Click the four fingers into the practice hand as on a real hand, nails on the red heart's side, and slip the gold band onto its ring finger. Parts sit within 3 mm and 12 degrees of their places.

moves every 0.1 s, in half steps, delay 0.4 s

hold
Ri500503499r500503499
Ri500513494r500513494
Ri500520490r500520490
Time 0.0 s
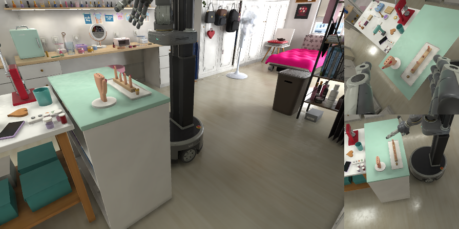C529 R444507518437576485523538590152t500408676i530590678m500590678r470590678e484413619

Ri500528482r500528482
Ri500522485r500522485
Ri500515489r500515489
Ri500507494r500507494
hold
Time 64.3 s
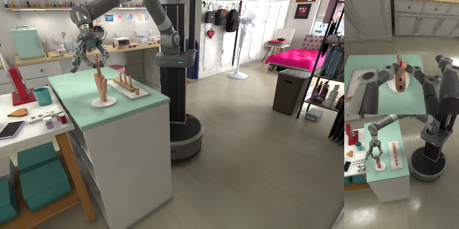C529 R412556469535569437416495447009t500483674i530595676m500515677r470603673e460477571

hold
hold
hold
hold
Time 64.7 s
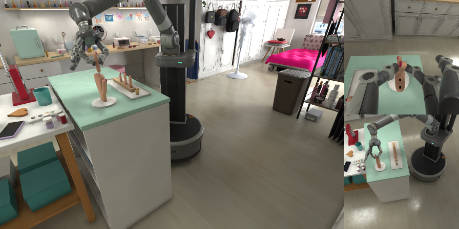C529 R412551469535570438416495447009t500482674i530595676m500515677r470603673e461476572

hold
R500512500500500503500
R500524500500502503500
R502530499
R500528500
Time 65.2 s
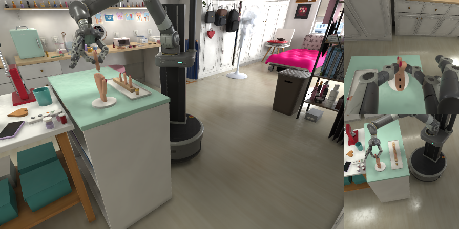C529 R412551469535570438416495447009t500482674i530595676m500515677r470603673e461475572

R500522503
R501514502
R502506499
R502506499
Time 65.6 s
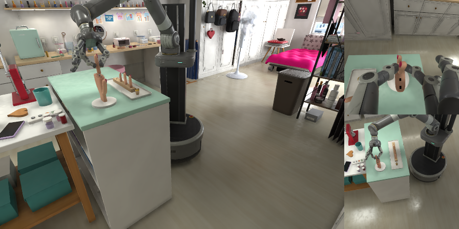C529 R412556469534570438415494447009t500482674i530595676m500515677r470603673e461476571

hold
R502506499
hold
R502510499
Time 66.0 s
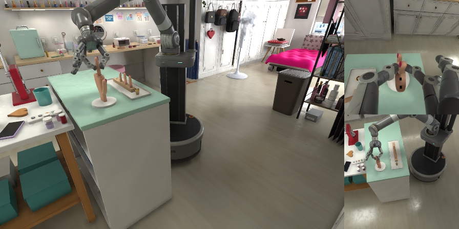C529 R412558469534570437415494447009t500482674i530595676m500515677r470603673e461476571

R502516499
R502520499
R500522500
hold
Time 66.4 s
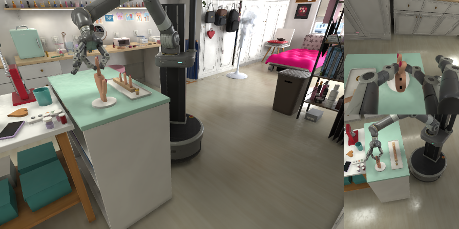C529 R412558469534570437415494447009t500482674i530595676m500515677r470603673e461476571

hold
R502512499
R502504499
R502498499
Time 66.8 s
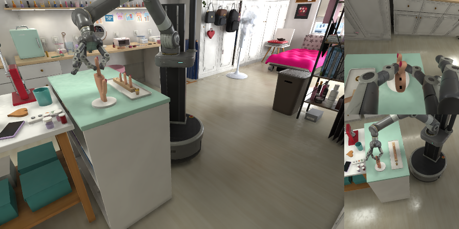C529 R412558469534570437415493448009t500483674i530595676m500515677r470603673e461476571

R500496500
hold
hold
R502498499t500511496m500481492r500503498
R502500499t500501500m500499500r500501500
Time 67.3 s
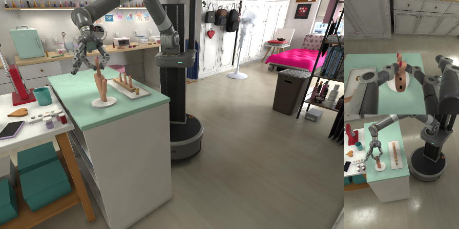C529 R412558469534570437415494447009t500482674i530595676m500515677r470603673e461476571

Rt500499500m500501500
Rt500497500m500502500
Rt500496499m500503499
Rt500491500i500508496m500509500r500506496
Rt500487501i500516491m500514500r500513491
Rt500490501i500517491m500511500r500516488
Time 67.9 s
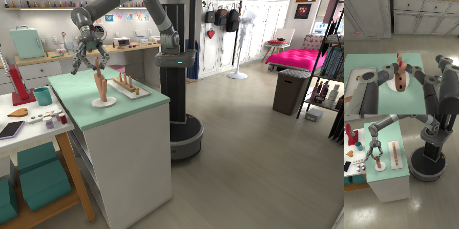C529 R412558469534570437415494447012t500481675i530595676m500517678r470603674e461476571

Ri500516490
Ri500513491m500502500r500510492
R498484501i500511491
R498462501r500504496
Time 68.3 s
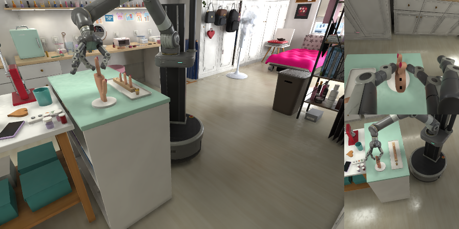C529 R412558469534570438415494447028t500473675i530602673m500525678r470608670e461476571

R501432504i500505496
R503414508r500501499
R502422535r500505496
R503450571r500505496
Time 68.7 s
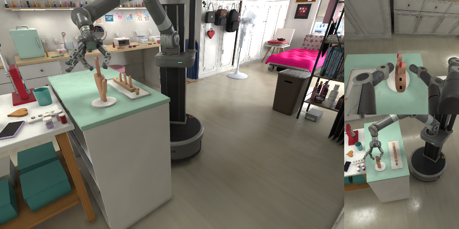C529 R412557469534570437415494447039t500468676i530620661m500531678r470623658e461476571

R504480593500500500500
R507506597502502499500
R509528596
R506538596
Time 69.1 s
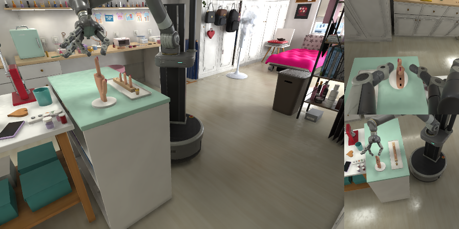C529 R412541472534570437415494448040t500468676i530625657m500531678r470622660e464471577

R505546594503500498500
R505550591
R505554591
R504554590504500499500
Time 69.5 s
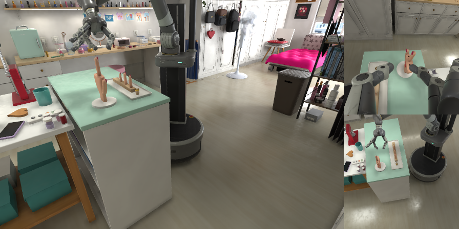C529 R413540493532570437414494449040t500468676i530625657m500531678r470624658e469463590

R506554589
R506554589
R504556585502500499500
R503558578502502499500
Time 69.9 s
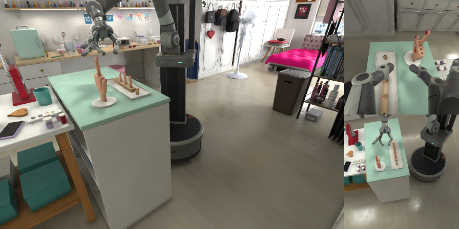C529 R415551514533570437414495449040t500468676i530625657m500531678r470623658e471459599

R503556554e486506490
R501548526
R500532507
R501512502503500500500
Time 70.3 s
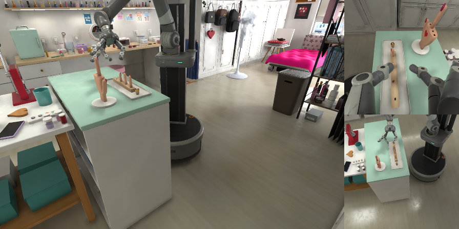C529 R415563533532571437413495450040t500468676i530625657m500531678r470623658e470458603

hold
hold
hold
hold
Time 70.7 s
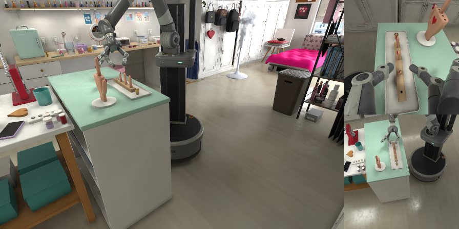C529 R416573541532571437413496451040t500467676i530625657m500531678r470623658e467460601

R499516498
R496534498500498500500
R496546498
R499552498
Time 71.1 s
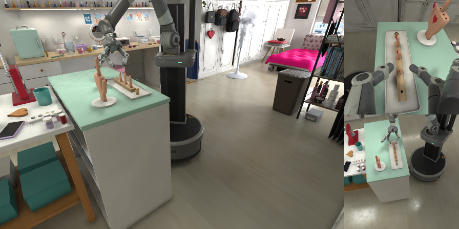C529 R416574541532572438413496451040t500467676i530625657m500531678r470623658e467460601

R500548500
R500542500
R501532502
R501522502
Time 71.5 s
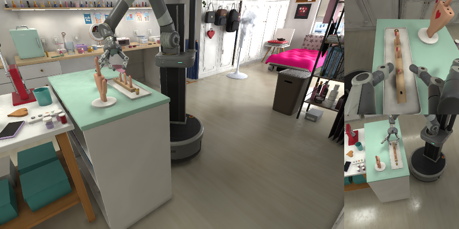C529 R415580541533572439414496450040t500467676i530625657m500531678r470623658e463462597

hold
R500502500
hold
hold
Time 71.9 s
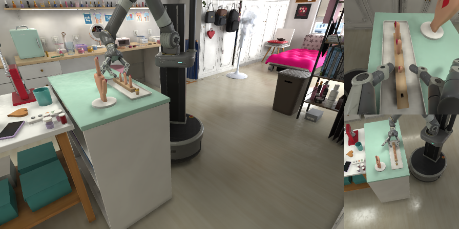C529 R415589541533572438414496450040t500467676i530625657m500531678r470623658e458466593

R498502501t500504500m500496500
Rm500495500
R500502500t500504500
Rt500504500m500495500
Rt500504500m500495500
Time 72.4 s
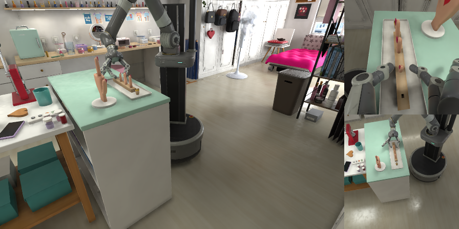C529 R416591541533572438414496450040t500467676i530625657m500531678r470623658e457466592

Rt500504500
Rt500504500m500495500
Rt500504500m500495500
Rt500504500
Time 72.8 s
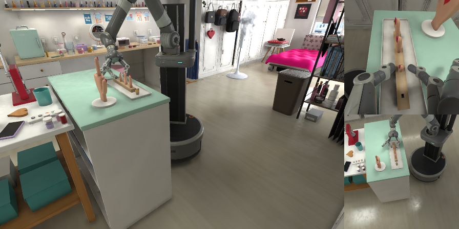C529 R415591541532572438414496450031t500472675i530625657m500526678r470623658e457467592

Rt500504500m500495500
Rt500504500m500495500
Rt500504500m500495500
Rt500504500m500496500
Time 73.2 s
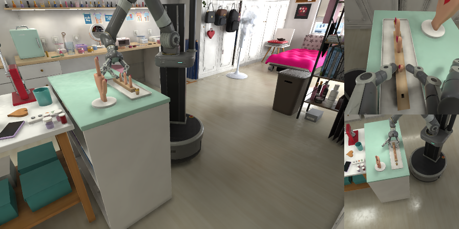C529 R415591541532572438414496450020t500476675i530625657m500520678r470623658e457467592

R500496500t500499500m500499499
R500480500t500508497i500498502m500486494r500499501
R499458498t500516493i500494505m500473486r500496504
R499432496t500523489i500491508m500466481r500492507
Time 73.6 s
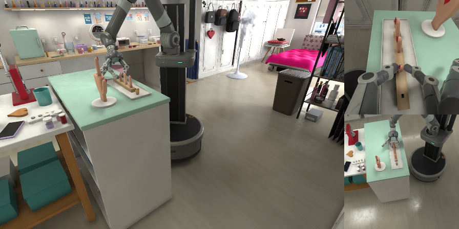C529 R415591541532572438414496450011t500480675i530625657m500515678r470623658e457467592

R499414491i500492507r500491507
R497410475t500522489i500492506m500467481r500492506
R492412457t500522490i500492506r500492506
R490420441i500494504r500492505
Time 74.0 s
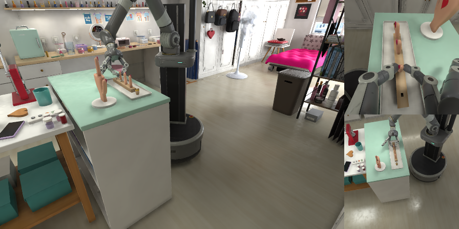C529 R415587541532572438413496450008t500482675i530623659m500512677r470622659e459464594

R489428432i500498501r500493504
R488434428499502498500
R487434426r500495503
R486436427r500493503
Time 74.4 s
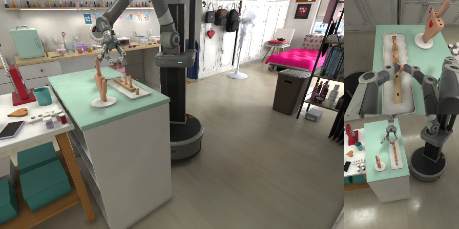C529 R414567535532572439413496450006t500483674i530610669m500512677r470612667e469459601

R487436426
R488436423
R488438423i500505497r500495502
R485442420498502501500
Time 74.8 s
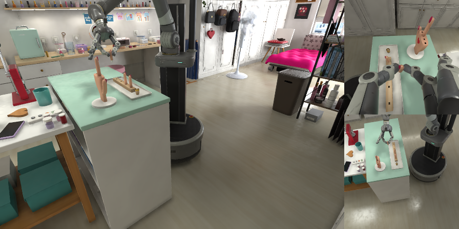C529 R412551519532572438413497451006t500483674i530603673m500512677r470605672e471459599

R485452415
R486468410
R485486413
R488506435497502500500
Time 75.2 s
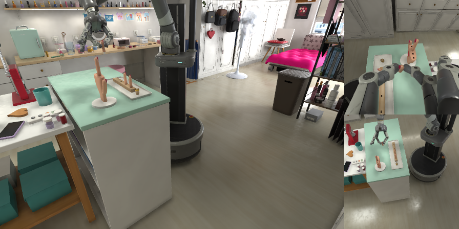C529 R409537503532572439413497450006t500483674i530604673m500512677r470598675e469462593

R492518461
R495514486
R496506498498502501500
hold
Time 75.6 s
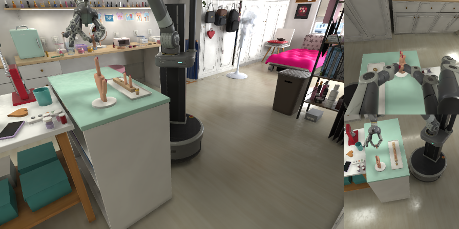C529 R406530483532572439413497451006t500483674i530608670m500512677r470594676e464468582

hold
R501514502498504504500
R502532503496506505500
R504554502498504504500e513498494
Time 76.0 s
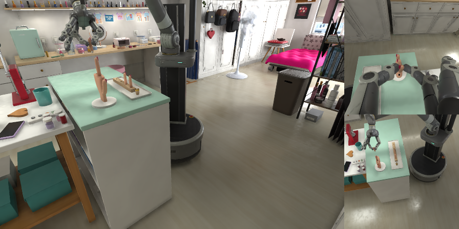C529 R405533478532572438412497452006t500483674i530608670m500512677r470594676e462471579

R500572500
R500582500
R501578502
R501560502
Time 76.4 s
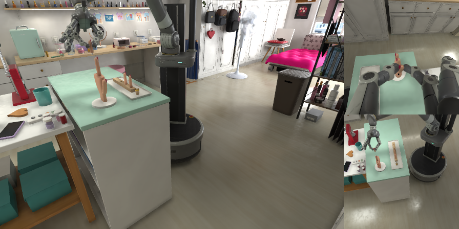C529 R405536478529571436411494454006t500483674i530608670m500512677r470594676e463469580

R500544500
R500530500
R498520501
hold
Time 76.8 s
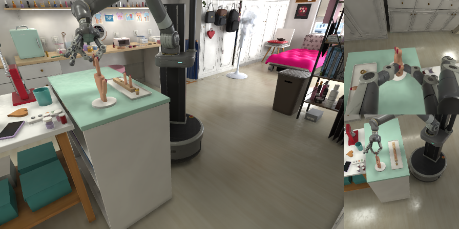C529 R405553478528571436411494454006t500483674i530608670m500512677r470594676e463472576

hold
R500510500
R500516500
R500520500
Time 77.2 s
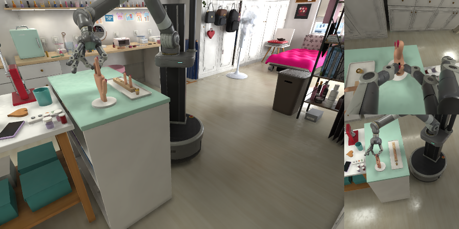C529 R405560478528571436411493455006t500483674i530608670m500512677r470594676e461473575

R500522500
hold
hold
R500512500
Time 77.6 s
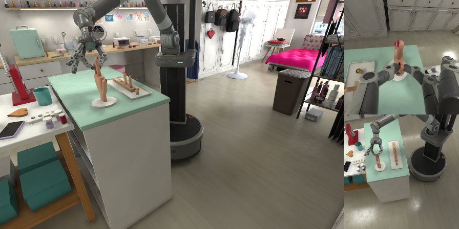C529 R405560478527571435411493455006t500483674i530608670m500512677r470594676e461473575

R500504500
R500500500
R500496500
hold
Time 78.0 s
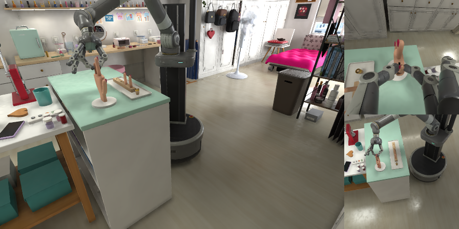C529 R405560478527571435411493455006t500483674i530608670m500513677r470594676e461473575

hold
R500498500t500511496m500482492
R502500499t500501500m500499500
Rt500499500m500501500
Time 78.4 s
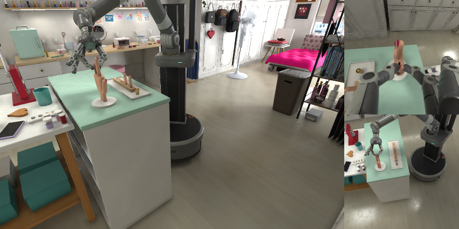C529 R405560478527572436411493455006t500483674i530608670m500512677r470594676e461473575

Rt500497500m500502500
R502502499t500496499m500503499
Rt500491500i500505497m500510500r500509496
Rt500486501i500507495m500518500r500519490
Rt500490501m500514501r500520489
Rt500493501i500511491m500508501r500517488
Ri500509492r500513490
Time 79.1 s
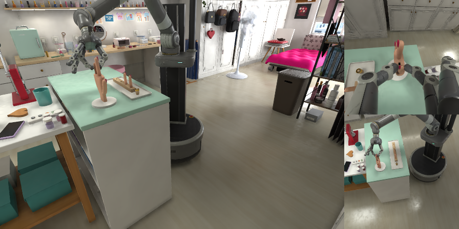C529 R405560478527572436411493455014t500479675i530608670m500516677r470595676e461473575

R498494501i500509492r500509492
R498476501i500509492r500506495
R498452501
R500426500i500508493
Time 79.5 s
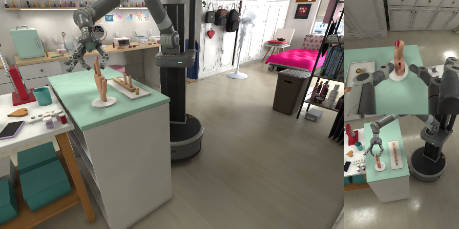C529 R405560478527572436411493455039t500468676i530616665m500531678r470616664e461473575

R503414508i500505496
R515422531502498499500
R526446555500494497500i500500499
R533486572499492498500
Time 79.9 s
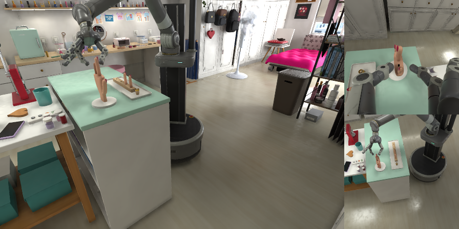C529 R405552478527571436411493455041t500467676i530621660m500531678r470624657e462472576

R535524581500492497500
R536544582500492497500
R535554578500490497500i500501500
R534562574502490499500i500500501
